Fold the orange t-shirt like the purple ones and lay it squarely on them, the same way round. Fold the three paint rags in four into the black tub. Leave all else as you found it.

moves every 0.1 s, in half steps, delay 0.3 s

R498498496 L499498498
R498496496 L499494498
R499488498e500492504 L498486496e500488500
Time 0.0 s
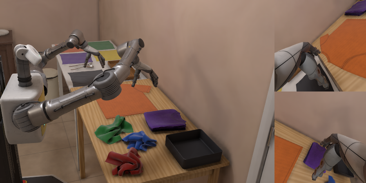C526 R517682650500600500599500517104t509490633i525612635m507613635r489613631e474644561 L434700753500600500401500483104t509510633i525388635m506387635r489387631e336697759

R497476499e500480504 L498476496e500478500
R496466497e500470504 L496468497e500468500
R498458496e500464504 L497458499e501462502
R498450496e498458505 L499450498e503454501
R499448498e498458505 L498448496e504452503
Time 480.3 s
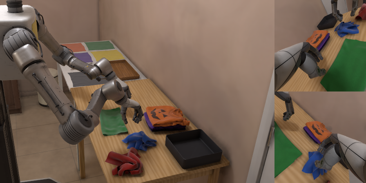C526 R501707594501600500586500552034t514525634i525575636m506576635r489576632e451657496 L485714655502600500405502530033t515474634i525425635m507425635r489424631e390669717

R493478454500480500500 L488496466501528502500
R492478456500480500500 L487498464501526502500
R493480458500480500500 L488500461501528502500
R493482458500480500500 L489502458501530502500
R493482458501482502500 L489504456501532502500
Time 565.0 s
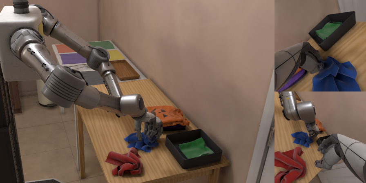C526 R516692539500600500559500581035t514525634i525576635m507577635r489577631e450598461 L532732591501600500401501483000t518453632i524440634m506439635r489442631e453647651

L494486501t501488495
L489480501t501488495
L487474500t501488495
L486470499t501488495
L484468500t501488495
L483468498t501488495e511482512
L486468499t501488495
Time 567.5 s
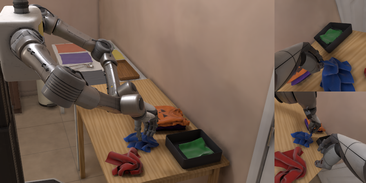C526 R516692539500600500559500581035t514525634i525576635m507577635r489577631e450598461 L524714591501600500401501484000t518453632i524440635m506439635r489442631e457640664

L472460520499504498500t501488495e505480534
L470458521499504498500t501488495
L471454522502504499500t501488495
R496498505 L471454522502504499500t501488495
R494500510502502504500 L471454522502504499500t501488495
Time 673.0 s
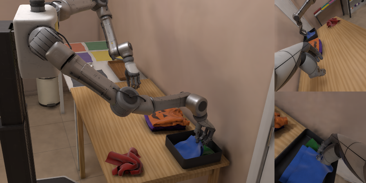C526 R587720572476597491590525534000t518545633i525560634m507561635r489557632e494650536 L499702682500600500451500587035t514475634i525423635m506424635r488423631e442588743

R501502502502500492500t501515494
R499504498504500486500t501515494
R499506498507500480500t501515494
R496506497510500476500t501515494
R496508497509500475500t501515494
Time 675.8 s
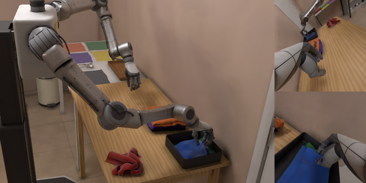C526 R589723573507600502593493535019t516533634i525568636m507568635r489569632e482662527 L499702682500600500451500587035t514475634i525423635m506424635r488423631e442588743

R495484498498500505500t499496500i500504500m500504500r500504500
R497482499499500503500t499494500i500507500m500507500r500507500
R496480497499500503500t499492500i500508500m500508500r500508500
R497474499
R496468500
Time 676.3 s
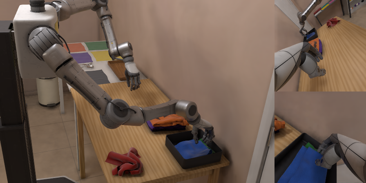C526 R588719572501600500594499535029t515528634i525573636m507573635r489574632e485659525 L499702682500600500451500587035t514475634i525423635m506424635r488423631e442588743

R495466498
R496466497
R496468497
R496472500
R496482500
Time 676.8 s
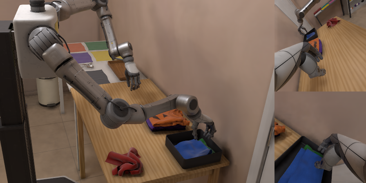C526 R588712572500600500594500535042t514522634i525580636m507580636r489580632e485657523 L499702682500600500451500587035t514475634i525423635m506424635r488423631e442588743

R497490499
hold
hold
hold
B497496500
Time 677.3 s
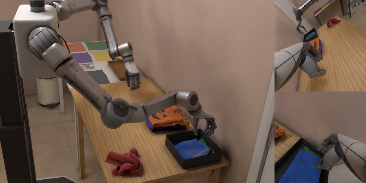C526 R587707572500600500594500535042t514522634i525580636m507580636r489581632e486656521 L499702682500600500451500587035t514475634i525423635m506424635r488423631e442588743

B490489500
B480479500
B471469500
B465462500
B461458500
B459455500
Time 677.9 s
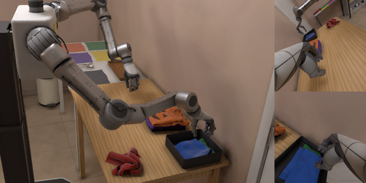C526 R585708568500600499594501535042t514522634i525580636m507580636r489581632e482656515 L496703678500600499451500587035t514475634i525423635m506424635r488423631e439588738

B459456500
B462459500
R498498501 B468465500
B475472500
B483482500
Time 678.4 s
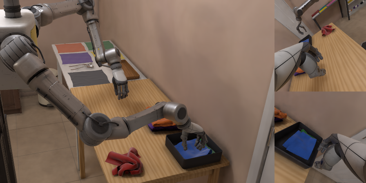C526 R569707539500600500594500535042t514522634i525580636m507580636r489581632e468655488 L480702649500600500451500587035t514475634i525423635m506424635r488423631e424588711

B492492500
hold
hold
hold
hold
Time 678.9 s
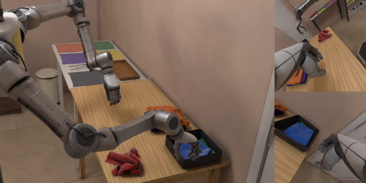C526 R561707523500600501594500535042t514522634i525580636m507580636r489581632e460655474 L472702633500600501451500587035t514475634i525423635m506424635r488423631e416588695

hold
hold
hold
hold
hold
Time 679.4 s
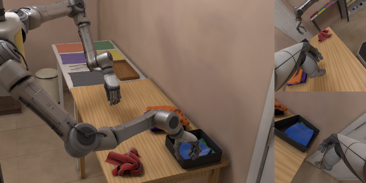C526 R561707524500600500594500535042t514522634i525580636m507580636r489581632e459655473 L472702634500600500451500587035t514475634i525423635m506424635r488423631e416588695

R489494497i500499500r500499500 L498498492499496498500
R479490491502500499500t500501500m500499500 L496498484499492498500
R473490488504500500500 L495498478496488497500
R471488488504500500500t500502500r500499500 L497498474496486497500
R464488488504498500500i500499500m500499500 L498498471495484496500
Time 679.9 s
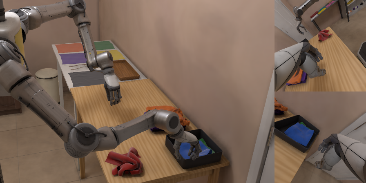C526 R561707524500600500594500535042t514522634i525580636m507580636r489580632e459656473 L472702634500600500450500587035t514475634i525423635m506424635r488423631e415589696

R461488487504498500500r500499500 L499498469495482496500
R457488484506500499500i500499500m500499500 L497500465495480496500
R456486483506500499500t500501500i500498500m500498500r500498500 L497500461494478494500i500501500r500501500
R454488482506500499500r500499500 L497498461495478491500
R452488483507498501500t500502500r500499500 L496498459495476491500
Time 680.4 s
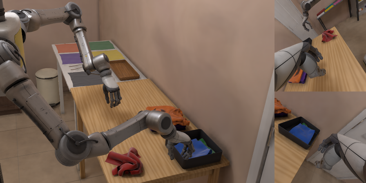C526 R552704521501600504593498536039t514523634i525578636m507578635r489579632e452658464 L472702627503600497439504579035t514475634i525423635m506424635r488423631e408601700

R452488483507498501500 L497500456494476494500
R451490486506500499500r500499500 L497500454494476494500
R453492485506500499500 L497500454496476493500
R454492486507498501500 L497500452495476491500
R457494487507498501500 L497500452495478491500
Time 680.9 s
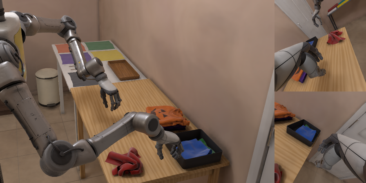C526 R540701517502599510593494536035t514525635i525576636m507576635r489577632e442661453 L472702616509599494424511564034t514475634i525424635m506424635r488424631e400621700

R458496489506500499500 L496500455496478493500
R459498492506500499500 L497498456497478495500
R459500492506500499500 L497500456497480495500e509552463
R457502492506500499500 L497502456498482492500e510550460
R457504492508500498500 L497504456498482492500
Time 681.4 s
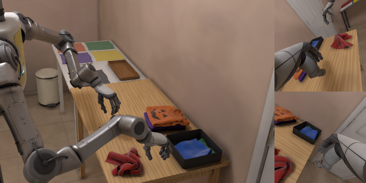C526 R528700514503599516593491536035t514525635i525576636m507576635r489577632e431663445 L473702604516598492412518545034t514475634i525424635m506424635r488424631e398640694

R455504493508500498500 L496506455499480494500
R454506491509500500500 L495510453499480494500
R454506491509500500500 L496512450500478491500
R454508491508500498500 L496516450500478491500
R455508493508500498500 L496518447500478491500e507556425
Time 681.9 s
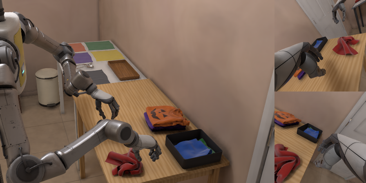C526 R517700512505597522593487535035t514525635i525576636m507576635r489577632e419665440 L473703592522597493407523527034t514475634i525424635m506424635r488424631e400655682

R457508492510500497500 L496520447501476490500e507552421
R458508493510500497500 L495522448502476492500
R458510493508500498500 L495524448501478490500
R460510494508500498500 L495524448501478490500
R463508495508500498500 L496524450500478491500e498534417
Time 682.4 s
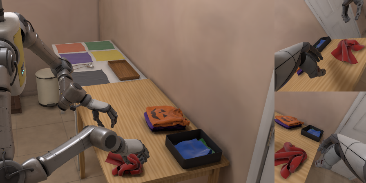C526 R505703509507595530592482534035t514525635i525576636m507576635r489577632e405667436 L473708578531595499405531507034t514475634i525424635m506424635r488424631e400671663

R468508495506500499500 L496524450500478491500e500526420
R470508496506500499500 L497524452501480493500
R474506498 L497522456501482493500
R476504497504500498500 L496520459501482493500
R481504499504500498500 L496518463501484493500
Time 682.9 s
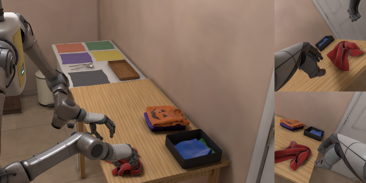C526 R495705507509592537592478532035t514525635i525576636m507576635r489577632e393667434 L472714564538592507409539487034t514475634i525424635m506424635r488424631e399682640

R486504499 L495518466501486493500
R493500499502500499500 L496518472502486495500
L497514477503488496500
L497510481501492497500
L497506486499496498500
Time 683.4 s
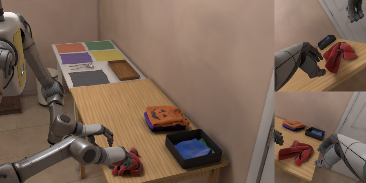C526 R490707507510591540592476531035t514525635i525576636m507576635r489577632e387667433 L472720553542590514415544473034t514475634i525424635m506424635r488424631e397686621

L497502495499498498500e506498490
hold
hold
hold
hold
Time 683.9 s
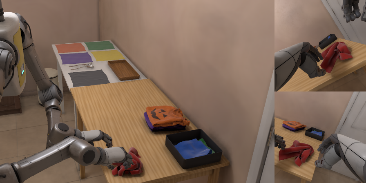C526 R490707506511591541592475531035t514525635i525576636m507576635r489577632e386667433 L472723549543588518418547467034t514475634i525424635m506424635r488424631e397686613

R497498504
L497500504
hold
hold
hold
L496502500i500499500r500499500
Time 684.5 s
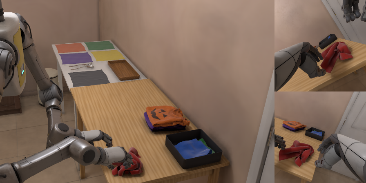C526 R490707507511591541592475531035t514525635i525576636m507576635r489577632e386668433 L472723549543588518418547467034t514475634i525424635m506424635r488424631e397686613

L495508498t500501500i500498500m500499500r500498500
L494514497t500502500m500498500e505498493
L493518495501500497500m500499500e511496494
L493520495t500503500i500498500m500498500r500498500e511494494
L491520496t500501500i500499500m500499500r500499500e508496493
L491520496t500503500i500497500m500497500r500497500e502498492
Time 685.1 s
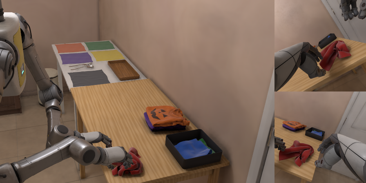C526 R490707507511591541592475531035t514525635i525576636m507576635r489577632e386668433 L471726548544588518418547467037t514476634i525422635m506422635r488422631e397686613

L491518496500500500500t500501500i500499500m500499500r500499500e499500489
L494514497t500502500i500498500m500498500r500498500
L495512498m500499500
L498514501t500503500i500497500m500497500r500497500
L502514504497500504500t500501500i500499500m500499500r500499500e512496500
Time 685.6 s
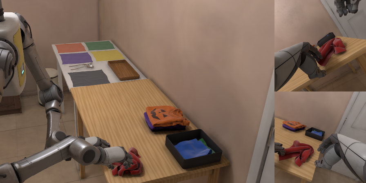C526 R490707507511591541592475531035t514525635i525576636m507576635r489577632e386667433 L469732547545588518419548467042t514479634i525420635m507420635r488419631e398685611

L504514503t500502500i500498500m500498500r500498500e514494501
L504512503497500504500i500499500m500499500
L501510502t500502500i500498500m500498500r500498500
L499508503499500503500m500499500
L498508501
